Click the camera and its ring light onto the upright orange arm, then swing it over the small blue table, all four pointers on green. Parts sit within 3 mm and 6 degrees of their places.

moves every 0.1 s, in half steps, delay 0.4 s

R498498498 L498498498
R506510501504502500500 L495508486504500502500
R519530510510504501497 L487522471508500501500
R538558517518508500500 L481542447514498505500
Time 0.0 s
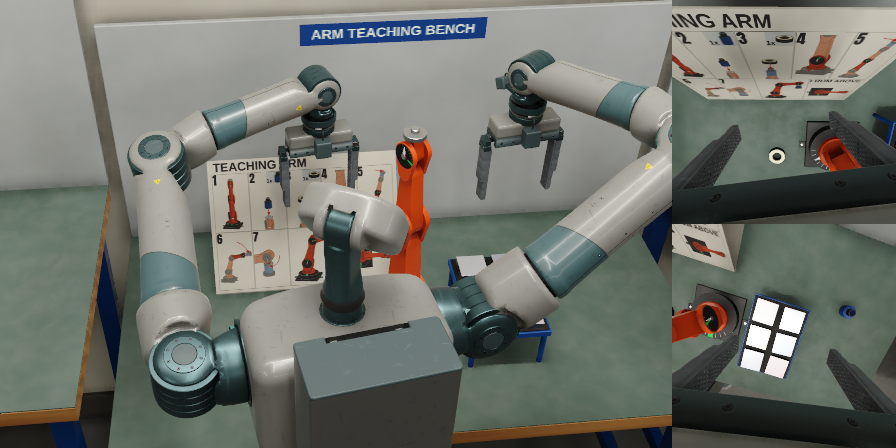C539 R592771609500600500597500525128e642698540 L494788625500600500597500525128e423736581

R556580525524512502487 L480560427521498506489
R567596528530516501500 L486574413525498506500
R573606532532516503488 L492582404527498508491
R575608530534516503500e560602453 L500586402527498508500
R577608529534516501488e544574448 L507588401527498508491
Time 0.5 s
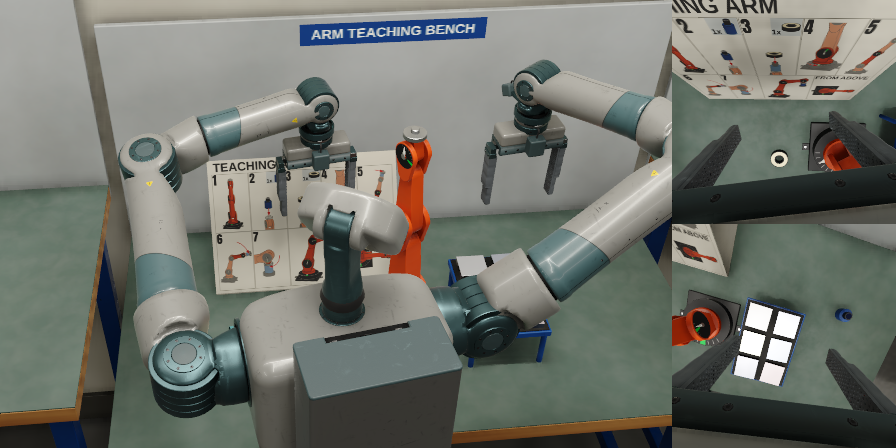C539 R597779612499600508598499521113e648705538 L492794618497600507597501526117e416737580

R579608527534516501500e527540445 L512588403527498508500
R581606527534518501488 L513588400527496508491
R585604529534518501500 L514586402527496508500
R587602529534518501500 L514586402527498508500
R587598529534516501500 L510584407525498508500e602530523
